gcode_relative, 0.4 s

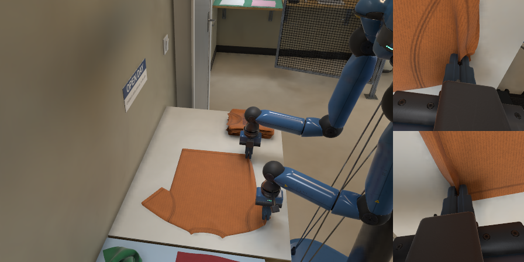R 438 -258 18, 0 0 -100, 100 0 0, 5. L 354 99 18, 0 0 -100, -100 0 0, 5. Base. Camera 467 1012 1023, 14 -81 -57, -98 -17 0

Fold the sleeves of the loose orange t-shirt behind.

T1 G91 G1 X-17.7 Y0.1 Z9.0 A0.0 B0.0 C0.0 S6.9
T2 G91 G1 X-16.4 Y-0.1 Z9.6 A0.0 B0.0 C0.0 S6.6
